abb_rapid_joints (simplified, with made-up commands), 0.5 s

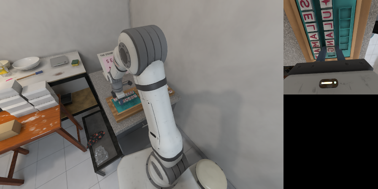R joints -16 22 115 0 43 92, 507 132 62, 0 0 -100, -97 -25 0, 32. Torso joints 474. Base. Head -17 46. Camera 0 126 637, 66 -20 -72, -29 -96 0
MoveAbsJ [-16.3,22.2,114.9,0.2,42.7,91.8], v10, fine, tool0;
g_MoveTo 31.8;
Set_torso [474.2];
Set_base [0.0,0.0,0.0];
Set_head [-17.1,46.0];

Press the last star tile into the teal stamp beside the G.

MoveAbsJ [-16.4,20.7,114.2,0.2,44.9,91.8], v20, fine, tool0;
g_MoveTo 33.8;
Set_base [-0.1,0.0,0.0];
